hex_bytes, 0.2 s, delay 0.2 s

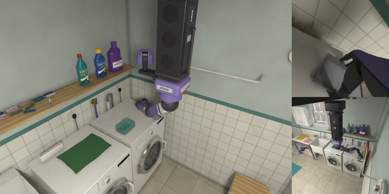R 77 1162 1593, 2 100 3, 82 -3 57, 93, tips 2 -9 118, 21 98 121, 4 116 117, -12 94 120, -28 112 91. Base. Camera 2027, 0 51 86, 100 0 0

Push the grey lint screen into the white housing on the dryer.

77186681A8017F8976121800800800800800800800800800800800800800800800800800800
